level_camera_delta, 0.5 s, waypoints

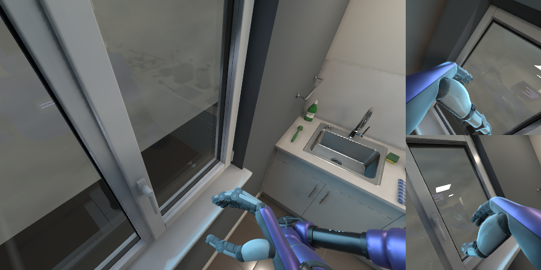R 43 598 262, -89 32 32, 19 -37 91, 88, tips 26 23 218, 37 138 220, 7 137 219, -21 134 213, -48 143 191. L -318 252 -59, -21 32 92, 98 1 22, 168, tips 26 18 216, 37 -182 218, 7 -183 219, -22 -184 213, -49 -181 180. Camera 2072, 0 67 74, 100 0 0

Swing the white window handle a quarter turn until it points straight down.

R507502500502503500542t500480500i500522500m500524500r500527500l500521497 L499500501500500500500
